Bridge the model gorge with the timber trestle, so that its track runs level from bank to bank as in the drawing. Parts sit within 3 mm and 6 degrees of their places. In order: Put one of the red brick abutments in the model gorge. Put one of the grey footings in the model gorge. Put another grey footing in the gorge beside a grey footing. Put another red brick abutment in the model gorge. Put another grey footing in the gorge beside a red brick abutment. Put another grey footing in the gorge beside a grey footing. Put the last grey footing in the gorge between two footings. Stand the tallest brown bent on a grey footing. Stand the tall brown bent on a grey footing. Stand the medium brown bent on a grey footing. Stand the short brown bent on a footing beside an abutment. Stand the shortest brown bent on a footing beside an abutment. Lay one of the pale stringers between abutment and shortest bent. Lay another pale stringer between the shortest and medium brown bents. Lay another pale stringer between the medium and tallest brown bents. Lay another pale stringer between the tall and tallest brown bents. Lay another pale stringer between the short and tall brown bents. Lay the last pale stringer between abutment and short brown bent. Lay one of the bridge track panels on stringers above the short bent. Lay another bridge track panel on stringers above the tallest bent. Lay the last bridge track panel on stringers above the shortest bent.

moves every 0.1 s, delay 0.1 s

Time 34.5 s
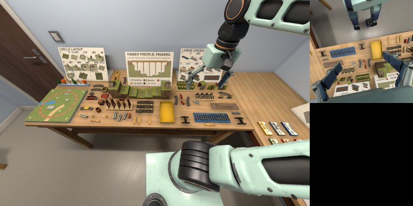C553 R556583340500600501400500494138e579511255

hold
B500502499
B502507498
B504513496
B505520494
B506525492
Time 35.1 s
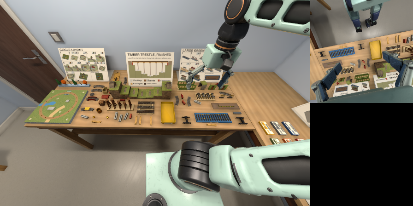C553 R556583340500600501400500494138e579512255

B507529491
B508532490
B508534489
B509534489
B508531490
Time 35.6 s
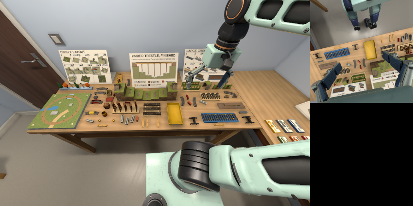C553 R556583340500600501400500494138e579511255

B507528491
B506525492
B505520494
B504514496
B502507498
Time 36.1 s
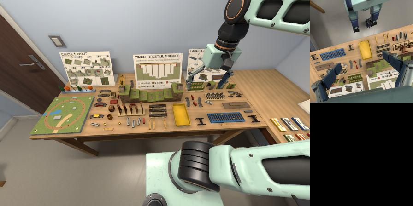C553 R556583340500600501400501494138e580511255

hold
hold
hold
hold
hold
R504498506500502500500
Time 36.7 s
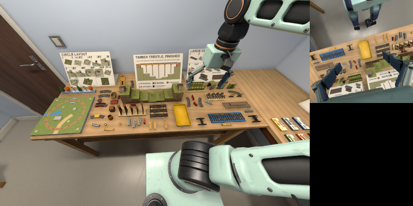C553 R556583340500600501400500494138e579511255

R509499514500505500460
R515510523500509500460
R519522530500512500460e494496526
R521528533500515499460e498499531
R522531533501517499460
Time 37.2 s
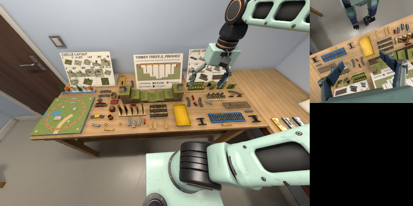C553 R564589351500600499400500510111e577510267

R521533532501519499460
R521534532501520499460
R519537531501521499472
R518539528501521499500
R516540525502521499500
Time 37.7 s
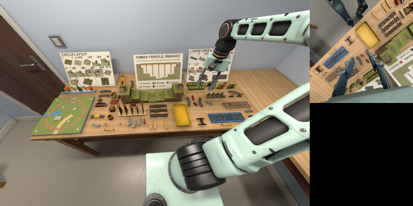C553 R575608368500600499411500545046e582517286

R514543522502521499500
R512546518501520500500
R510548516501519500500
R508549512501518499500
R505548508501516499500
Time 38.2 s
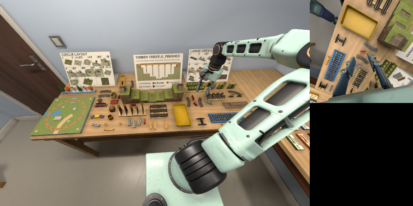C553 R582632379499600499434500575046e588529300

R503545505501513499500
R501538502501510499500e511521511
R499528500501506500500
R500519499
R500510500
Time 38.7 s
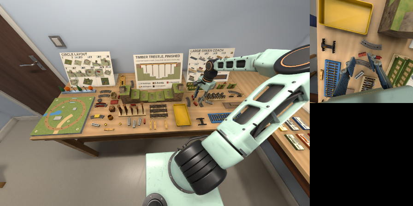C553 R583653381500600500450500587047e592538307

hold
hold
hold
hold
R499508501
R497517502e506513506
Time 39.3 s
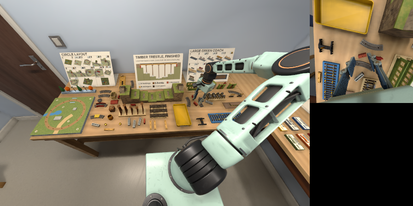C553 R583654381500600500450500586046e593539307

R497522502e510519506
R499521500e508516505
R500515499e504510504
R500508500
R500503500
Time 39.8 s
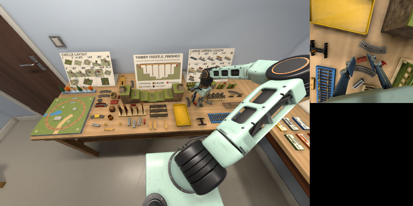C553 R582664382500600500450500587046e596546310

hold
hold
R500500500500501500485
hold
hold
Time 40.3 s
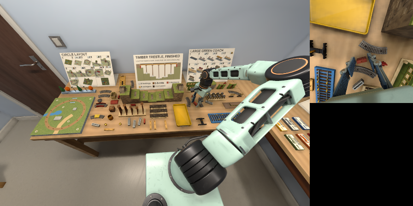C553 R582665381500600500451500587039e596546310

hold
R500499500
R500495500500500500495
R500491500
R500492500
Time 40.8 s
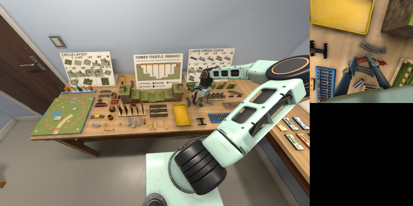C553 R582663382500600500451500587035e596545309

R501494500
hold
R500499500
hold
hold
R500490500
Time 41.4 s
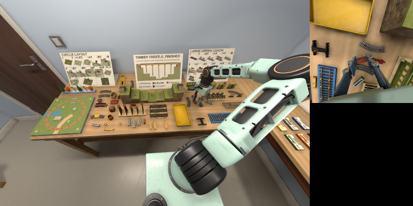C553 R582661382500600500451500587035e596544309

R500478501500501500500
R498465501500504500500
R496457503499506500500
R491454505499508500500
R487454507500509500500
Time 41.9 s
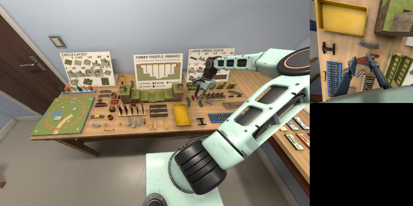C553 R579639383500600500460500592035e591535304

R481457510500509500500
R474462514500510500500
R467472518499510500500
R461481521499510500500
R457490522500510500500
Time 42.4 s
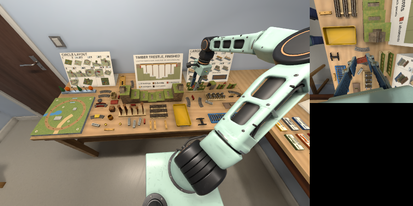C553 R564623391500600499476501597035e581528309

R457496522501509499500
R457502522501509500500
R458508522501508500500
R466516518501506500500e488516523
R477521512501505500500e496518518
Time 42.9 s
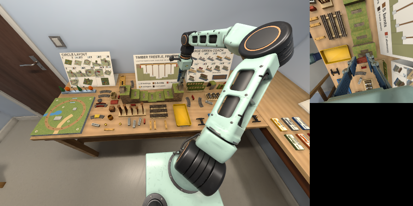C553 R542626402501600499492501600035e571533323

R488521506
R497516502
R500509500
hold
hold
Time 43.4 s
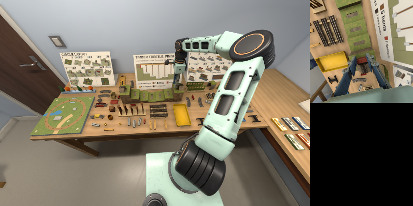C553 R539633404500600500494500600035e571537326

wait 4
R501501500
R502503500
R504504500500501500500
R504504500
R504504500
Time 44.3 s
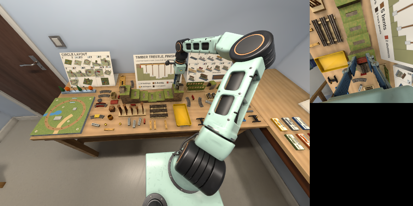C553 R541634404500600500495500600035e571538326

R504504500
R503504500
R502505500
R501505500
R501504500
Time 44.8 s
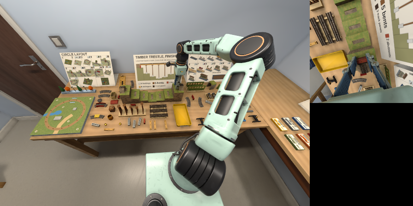C553 R542637404500600500495500600035e572539327

R500504500
hold
hold
hold
R500501500500500500514
R500501500500500500508
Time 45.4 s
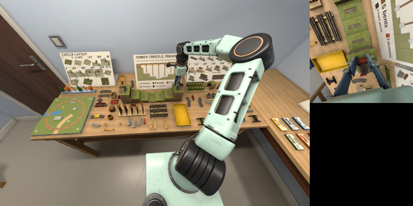C553 R542638404500600500495500600037e572539327

hold
hold
R500496500
R500485500
R500474496
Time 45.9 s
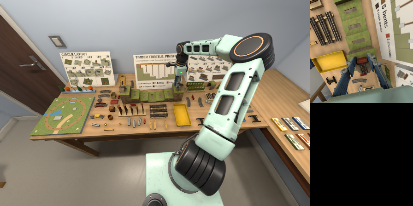C553 R542635404500600500495500600043e572538326

R499466482
R497464469
R497468458
R497474453
R497478450499500501500
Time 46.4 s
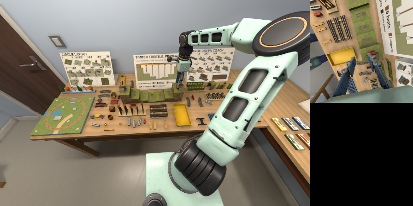C553 R541618387501600501495499600043e572522309

R496480449
R496481448
R496483449
R496485450499501501500
R496487453e491485454
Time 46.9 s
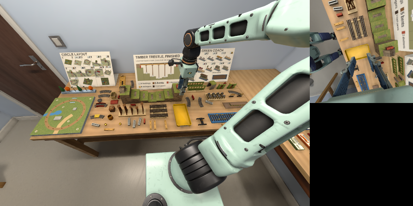C553 R538608359500600502495498600043e565506281

R497490455e501494460
R498494460e507499465
R498499470e509502477
R498504481e507503489
R499504491
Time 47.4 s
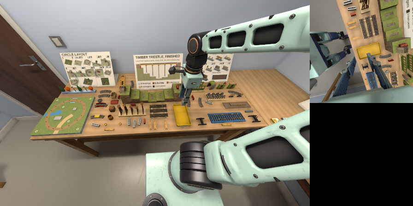C553 R537607341500600501495499600043e567505264

hold
hold
hold
hold
Re488495499
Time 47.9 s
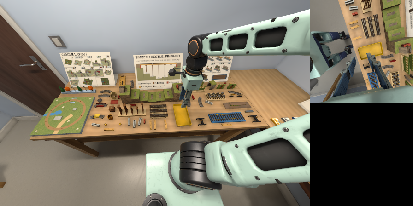C553 R537607340500600500495500600043e568505264

Re475490496
Re469489495
Re471491496
Re474493497
R500499500e476494498
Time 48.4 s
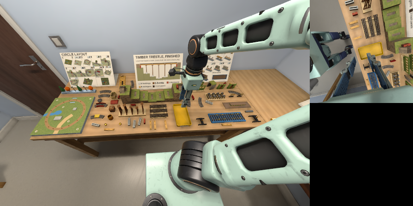C553 R537607340500600500495500600043e553500262

Re479495498
R500500500
hold
hold
hold
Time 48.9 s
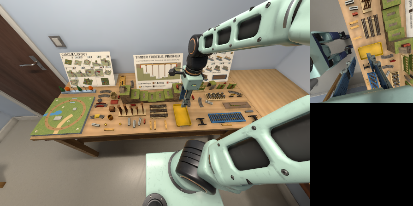C553 R537607340500600500495500600043e548499261

hold
hold
R501499502e496500500
R501497504501500499500e493499500
R502495505501500498500e492498500
R502494507502500498500e490498501
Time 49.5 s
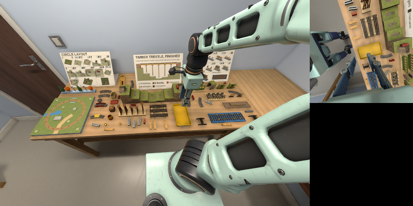C553 R538606341501600501495499600043e545498261

R502493509502500498500e488499501
R502493510502501497500e487499503
R503493511501501497500e486498505
R503493513501500497500e485498507
R502495514501500497500e484499509
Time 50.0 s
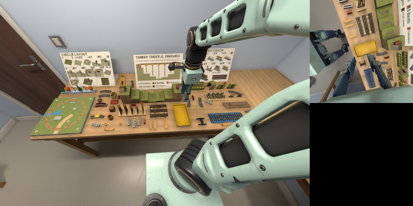C553 R539602347506600504496497600043e538498264

R501497514501500497500e485500511
R501498515e487500513
R501499515500500499500
R501502515499500499500
R500504515499499500500
